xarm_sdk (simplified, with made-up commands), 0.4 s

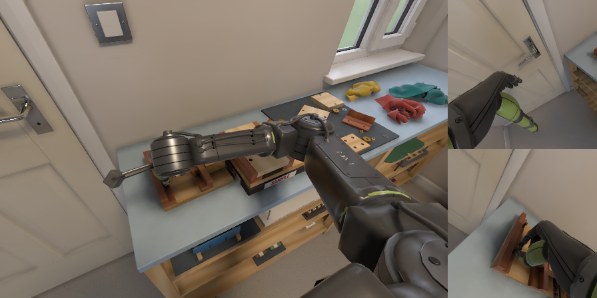R 478 -48 78, 8 0 -100, 100 4 8, 0, tips 15 36 124, 16 58 125, 7 44 69, -10 41 61, -22 40 55. L 479 331 317, 0 -1 -100, -100 0 0, 96, tips 15 12 123, 21 -106 124, 4 -106 125, -13 -107 122, -28 -104 102. Base. Camera 96 -36 515, 65 -33 -69, -45 -89 0
right.set_servo_cartesian([478.0, -48.1, 77.8, 175.3, 0.1, 92.3])
right.set_gripper_position(0)
right.move_thumb(15.2, 36.2, 123.8)
right.move_index(15.9, 57.8, 125.0)
right.move_middle(6.6, 44.3, 68.5)
right.move_ring(-9.7, 40.7, 61.1)
right.move_little(-21.7, 39.9, 55.0)
left.set_servo_cartesian([479.2, 330.9, 317.3, 179.8, -0.3, -90.1])
left.set_gripper_position(850)
left.move_thumb(15.3, 12.1, 123.0)
left.move_index(21.1, -105.7, 124.2)
left.move_middle(4.0, -106.2, 125.3)
left.move_ring(-12.5, -106.9, 121.5)
left.move_little(-28.1, -104.4, 102.2)
base.move(0.0, 0.0, 0.0)

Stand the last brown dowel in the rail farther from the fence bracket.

right.set_servo_cartesian([477.9, -48.0, 65.5, 175.2, 0.0, 92.3])
right.move_thumb(14.9, 39.3, 123.2)
right.move_index(15.7, 55.9, 124.1)
right.move_middle(6.5, 44.1, 69.0)
right.move_ring(-9.8, 40.8, 61.1)
right.move_little(-21.4, 39.9, 54.9)
left.set_servo_cartesian([479.1, 330.7, 317.4, 179.8, -0.3, -90.2])
left.move_thumb(14.9, 11.5, 123.1)
base.move(0.0, -0.1, 0.0)
